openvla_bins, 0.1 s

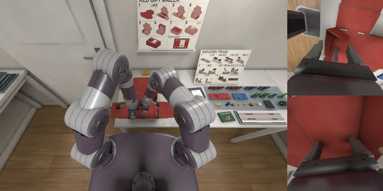R -8 112 872, -20 53 82, 1 84 -54, 88. L -71 127 773, 0 54 84, -1 -84 54, 76. Base. Head 0 57. Camera 811, 0 -54 -84

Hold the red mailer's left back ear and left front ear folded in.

128 128 128 128 128 128 240 123 111 131 128 128 128 215 128 128 128 128 128
